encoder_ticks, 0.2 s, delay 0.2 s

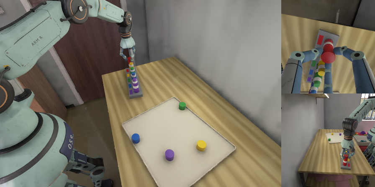R joints -44 63 50 -3 63 65, 478 478 108, -1 1 -100, 94 -35 -2, 28, tips 0 -22 146, 20 11 146, -18 11 146. Torso joints 310. Base. Camera 328 -394 551, 16 74 -66, 95 -30 -11
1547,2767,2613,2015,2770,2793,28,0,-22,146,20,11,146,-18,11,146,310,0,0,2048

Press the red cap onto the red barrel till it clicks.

1548,2769,2613,2015,2768,2793,46,0,-31,146,27,15,146,-27,15,146,310,0,0,2048
